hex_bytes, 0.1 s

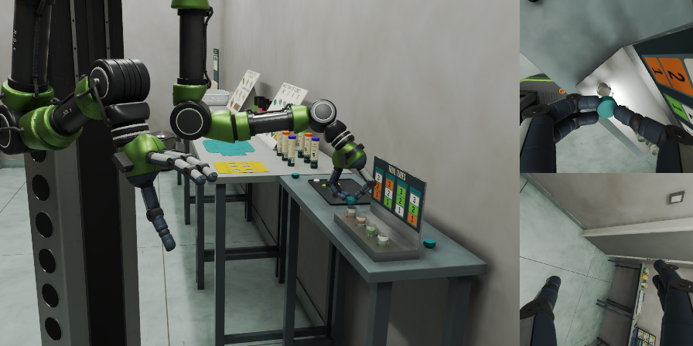R -107 254 731, 65 54 -54, 42 -84 -34, 126, tips 0 -75 146, 12 74 147, -12 74 147. L 253 409 1293, 11 99 -7, 84 -13 -53, 16, tips 0 17 130, 12 -16 131, -12 -17 131. Base. Camera 484, 1 26 97, 100 -3 0

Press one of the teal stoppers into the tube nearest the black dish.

8008008008008008000008008008008008008008008008007FD7FB819800800800FCE800800800800800800800800800800800800
